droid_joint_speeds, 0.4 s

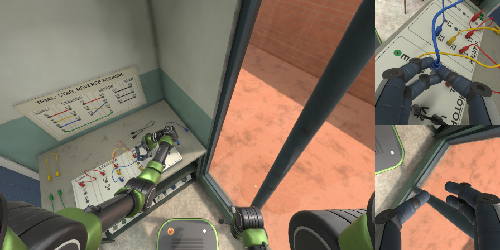R joints -2 -48 129 4 -96 11, 195 -222 860, 43 -6 -90, 89 -16 43, 24, tips 0 -21 145, 12 20 147, -12 20 146. L joints -15 19 63 -70 -104 -123, 486 280 912, -49 58 -65, 52 79 32, 0, tips 0 7 143, 12 -13 147, -12 2 141. Torso joints 717. Base. Head 0 53. Camera 106 -1 1715, 60 0 -80, 0 -100 0

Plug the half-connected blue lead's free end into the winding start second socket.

[0.00, 0.00, 0.00, 0.00, 0.00, 0.00, 0.81, 0.000, 0.000, 0.000, 0.000, 0.000, 0.000, 0.000, 0.000, 0.000, -0.03, 0.02, -0.20, 0.00, 0.14, 0.19, 1.00, 0.000, 0.000, 0.000, 0.000, 0.000, 0.000, 0.000, 0.000, 0.000, 0.000, 0.000, 0.000, 0.000, 0.00, 0.00]
